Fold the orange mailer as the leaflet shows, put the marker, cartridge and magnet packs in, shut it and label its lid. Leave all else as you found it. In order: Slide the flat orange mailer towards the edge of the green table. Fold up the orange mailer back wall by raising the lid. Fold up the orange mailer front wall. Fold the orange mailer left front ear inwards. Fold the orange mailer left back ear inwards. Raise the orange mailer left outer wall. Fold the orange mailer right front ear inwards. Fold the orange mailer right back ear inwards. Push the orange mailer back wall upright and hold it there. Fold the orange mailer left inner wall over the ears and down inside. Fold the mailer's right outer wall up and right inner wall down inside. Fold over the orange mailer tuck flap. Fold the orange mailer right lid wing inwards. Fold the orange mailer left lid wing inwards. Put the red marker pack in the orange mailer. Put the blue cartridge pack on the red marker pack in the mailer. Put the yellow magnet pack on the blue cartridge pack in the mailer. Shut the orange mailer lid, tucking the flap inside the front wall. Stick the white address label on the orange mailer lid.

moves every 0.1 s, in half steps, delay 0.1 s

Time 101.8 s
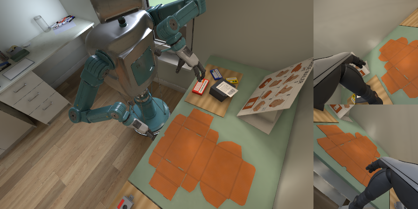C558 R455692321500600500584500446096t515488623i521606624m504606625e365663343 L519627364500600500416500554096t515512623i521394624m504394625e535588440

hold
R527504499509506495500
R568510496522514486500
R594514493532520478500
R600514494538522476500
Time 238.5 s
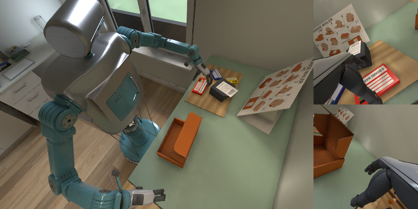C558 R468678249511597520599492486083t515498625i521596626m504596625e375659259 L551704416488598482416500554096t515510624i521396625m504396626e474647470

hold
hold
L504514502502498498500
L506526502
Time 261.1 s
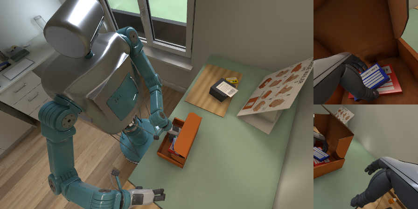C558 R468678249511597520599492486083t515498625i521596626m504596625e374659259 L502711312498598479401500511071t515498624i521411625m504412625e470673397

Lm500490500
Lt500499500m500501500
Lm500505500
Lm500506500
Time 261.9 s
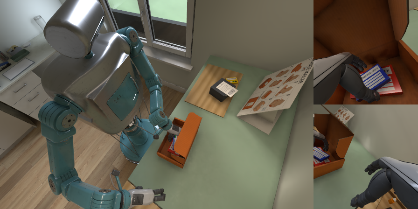C558 R468678249511597520599492486083t515498625i521596626m504596625e374659259 L501708312498598479401500511076t515499624i521408625m504407625e470673397

L484434509500502500500e510496495
L473436522498508508500e507500512
L462442538495516520500e506504530
L465462560494528534500e511508557
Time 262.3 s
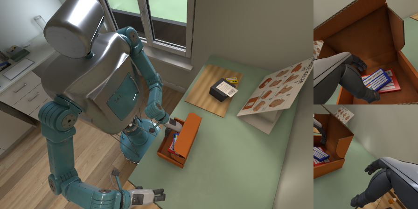C558 R468678249511597520599492486083t515498625i521596626m504596625e374659259 L497694315493597478401496515076t515499624i521408625m504407625e472672397

L476478579492538542500e535500586
L496486598493540544500e544490608
L514488611496538540500e538480612
L536490612498530530500e530474604
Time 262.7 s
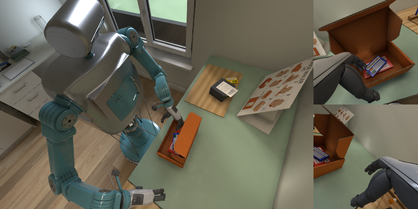C558 R468678249511597520599492486083t515498625i521596626m504596625e374659259 L492689333460590480413471540076t515499624i521408625m504407625e477672414

L558494607499522516500
L576502598502512500500
L583510589505502488500
L587518583505496476500
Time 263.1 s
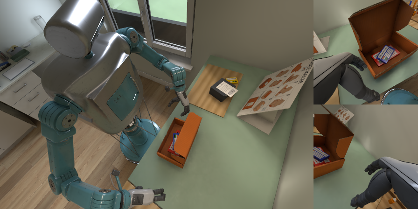C558 R468678249511597520599492486083t515498625i521596626m504596625e374659259 L504688355451586486422464551076t515499624i521408625m504407625e482666435

L589524579504490466500
L586528575504486460500
L582528573504484458500
L576524574504484460500
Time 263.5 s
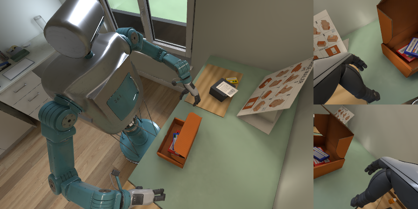C558 R468678249511597520599492486083t515498625i521596626m504596625e374659259 L524693371475596486412484544076t515499624i521408625m504407625e480661450

L568516570502488464500
L545508548503492478500
L517504519502496492500
hold
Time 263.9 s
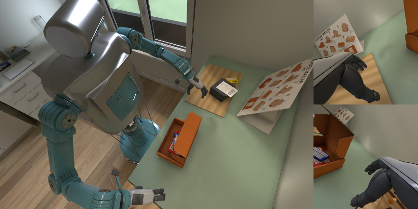C558 R468678249511597520599492486083t515498625i521596626m504596625e374659259 L536696383496599486407502537076t515499624i521408625m504407625e475657459

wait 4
L500500498
hold
hold
hold
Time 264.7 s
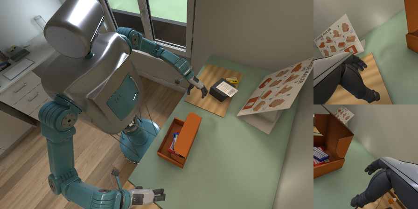C558 R468678249511597520599492486083t515498625i521596626m504596625e374659259 L536696383497599486407502537076t515499624i521408625m504407625e474657459

B499503494
B497509483
B495516471
B494523459
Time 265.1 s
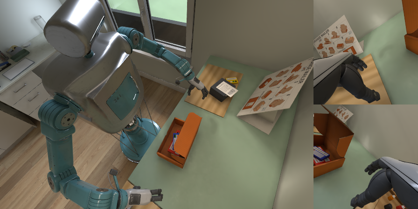C558 R464678249511597519598492482083t515498625i521596626m504596625e372659262 L537696381496599486408502540076t515499624i521408625m504407625e477657459

B493528448
B492533440
B491536433
B491539428
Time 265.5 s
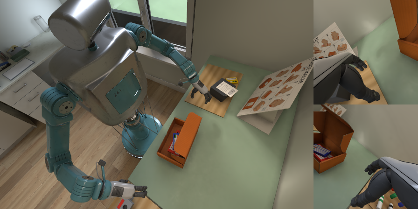C558 R447678255514597517594492466083t515498625i521596626m504596625e359659280 L541696372494599487416502555076t515499624i521408625m504407625e493657460

B491540426
B491540426
B491539429
B491536433
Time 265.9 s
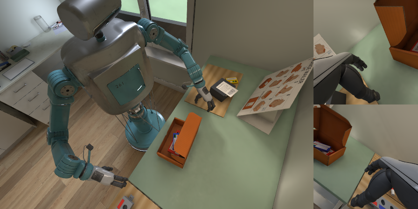C558 R425678266518597513584492446083t515498625i521596626m504596625e346659311 L543696360491599489431502572076t515499624i521408625m504407625e516658455

B492533439
B493528447
B494523457
B495517469
